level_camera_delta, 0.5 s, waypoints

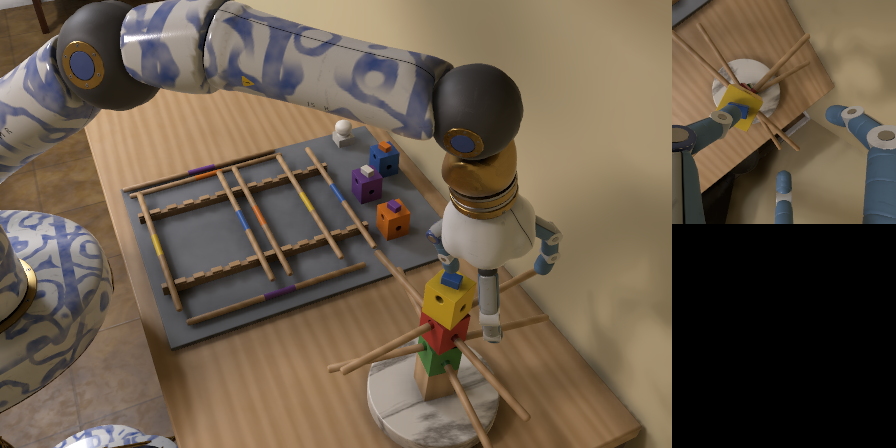R 170 532 470, 25 96 13, 74 -10 -67, 95, tips 0 -56 147, 48 27 147, -48 28 147. Base. Camera 807, 0 68 73, 100 0 0

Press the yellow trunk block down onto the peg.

R502519500500500500501t500500500i500500500m500500500 B500500500
